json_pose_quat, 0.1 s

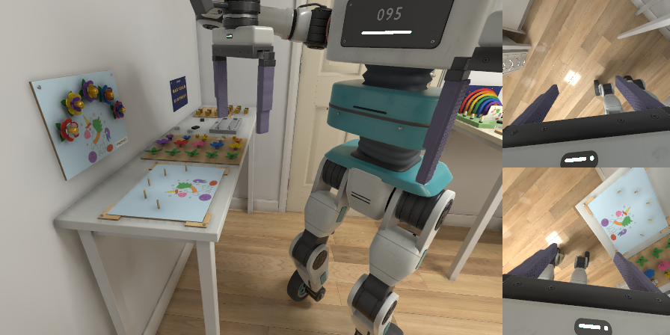R 420 -131 213, 0 0 -100, 0 -100 0, 128. L 387 274 217, 0 0 -100, 0 -100 0, 128. Base. Camera 722 274 352, -57 -69 -45, -78 63 2
{"right": {"position": [0.420, -0.131, 0.213], "rotation": [0.001, -1.000, 0.000, 0.000], "gripper": 0.128}, "left": {"position": [0.387, 0.274, 0.217], "rotation": [0.001, -1.000, -0.001, 0.001], "gripper": 0.128}, "base": [0.000, 0.000, 0.000]}

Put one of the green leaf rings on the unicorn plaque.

{"right": {"rotation": [0.000, -1.000, 0.000, 0.001]}, "left": {"position": [0.386, 0.274, 0.217], "rotation": [0.000, -1.000, -0.001, 0.000]}, "base": [0.000, 0.000, -0.069]}
